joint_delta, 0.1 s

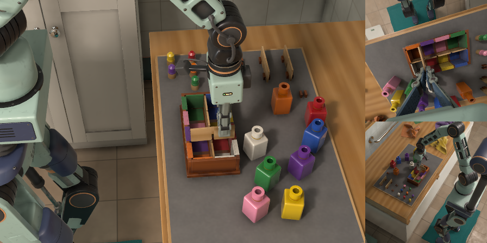R joints 28 31 22 114 -20 36 7, 478 -75 108, 4 -1 -100, 0 100 -1, 3. Torso joints 417. Base. Camera 333 -857 1037, 5 65 -76, 100 -8 0

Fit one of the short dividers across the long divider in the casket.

R508489500528498458499497
